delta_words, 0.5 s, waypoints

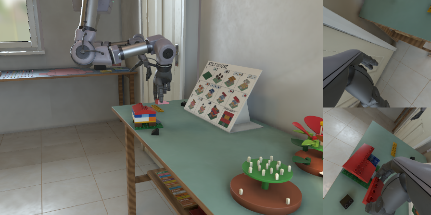R -10 291 1202, 5 96 -26, -18 26 95, 57, tips 15 10 124, 24 82 125, 5 83 125, -12 43 55, -28 40 51. L -146 278 1845, -49 85 20, -87 -48 -13, 96, tips 15 12 123, 26 -105 124, 5 -106 125, -16 -106 122, -39 -101 104. Base. Camera 428, 0 26 97, 100 0 0

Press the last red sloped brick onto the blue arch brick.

R left 2 down 2 away 4 tipaway 0 close 14t504541489i498479496m500478494r500500500l500500500 L left 2 up 1 away 4 tipaway 0l500499499 B457595502
